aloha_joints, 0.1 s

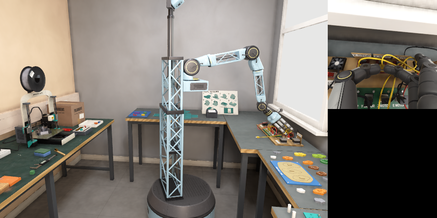R joints 8 72 0 96 22 -34 78, 866 -158 57, 66 -29 -70, -34 -94 7, 6, tips 0 -16 159, 30 95 177, 0 13 161, -30 95 177. Torso joints 740. Base. Camera -506 -1774 635, 19 96 -21, 98 -19 0
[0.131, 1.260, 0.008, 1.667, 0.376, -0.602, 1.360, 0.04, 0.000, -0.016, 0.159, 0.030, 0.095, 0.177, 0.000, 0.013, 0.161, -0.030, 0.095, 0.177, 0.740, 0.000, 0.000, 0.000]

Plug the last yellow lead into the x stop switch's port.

[0.131, 1.266, 0.009, 1.663, 0.376, -0.603, 1.360, 0.00, 0.000, -0.006, 0.153, 0.030, 0.095, 0.177, 0.000, -0.003, 0.152, -0.030, 0.094, 0.177, 0.740, 0.000, 0.000, 0.000]
